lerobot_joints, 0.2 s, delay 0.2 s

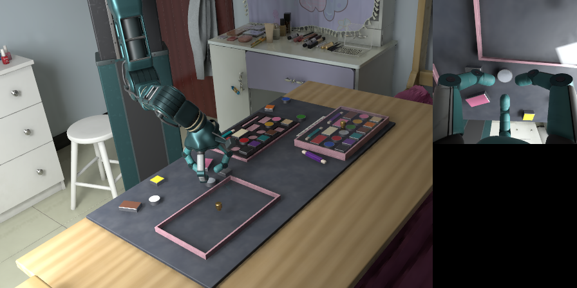R joints -10 4 102 41 -101 101, 383 123 36, 0 0 -100, 15 -99 0, 40, tips 0 -28 137, 24 14 136, -24 14 136. Torso joints 734. Base. Camera 1492 -46 730, -87 16 -47, 23 97 -10
{"j1.pos": -9.6, "j2.pos": 3.6, "j3.pos": 102.0, "j4.pos": 41.0, "j5.pos": -101.3, "j6.pos": 100.7, "grip.pos": 27, "thumb_x.pos": 0.0, "thumb_y.pos": -28.0, "thumb_z.pos": 136.6, "index_x.pos": 24.4, "index_y.pos": 14.1, "index_z.pos": 136.1, "middle_x.pos": -24.3, "middle_y.pos": 14.1, "middle_z.pos": 136.3, "t1.pos": 734.0, "forward.pos": 0.0, "left.pos": 0.0, "turn_left.pos": 0.0}

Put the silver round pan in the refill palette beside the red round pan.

{"j1.pos": -9.7, "j2.pos": 3.2, "j3.pos": 98.1, "j4.pos": 40.5, "j5.pos": -98.0, "j6.pos": 98.0, "grip.pos": 22, "thumb_x.pos": 0.0, "thumb_y.pos": -23.5, "thumb_z.pos": 136.6, "index_x.pos": 19.9, "index_y.pos": 11.6, "index_z.pos": 136.1, "middle_x.pos": -19.8, "middle_y.pos": 11.5, "middle_z.pos": 136.3, "t1.pos": 734.0, "forward.pos": 0.1, "left.pos": 0.0, "turn_left.pos": 0.0}
